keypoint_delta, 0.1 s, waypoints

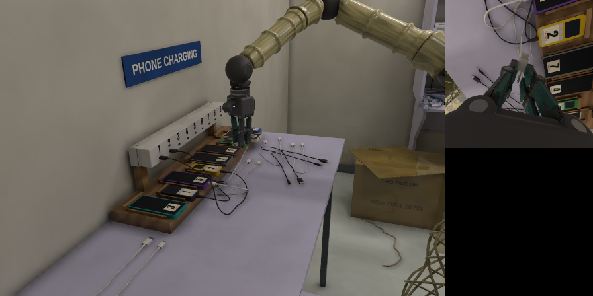R 45 403 1116, 1 100 -1, -57 1 82, 15. Base. Camera 1356, -2 36 93, 100 5 0

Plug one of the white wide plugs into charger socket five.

R479492527486500510515500491 B501500500
